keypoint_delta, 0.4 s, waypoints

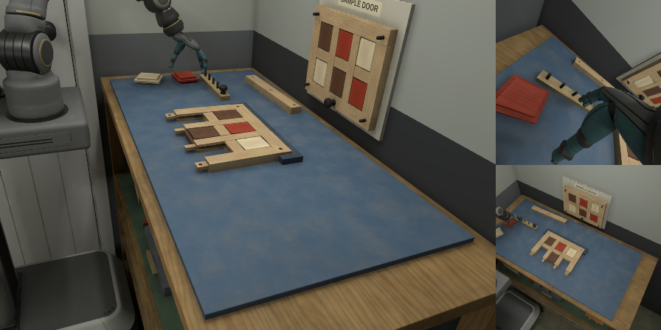R -168 397 1303, -12 99 -1, 99 12 11, 81, tips 12 -12 103, 18 90 104, 3 90 104. Base. Camera 482, 3 49 87, 100 -6 0

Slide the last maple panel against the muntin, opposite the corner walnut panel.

R430502530547508434489495556t500500500i500500500m500500500 B500500500
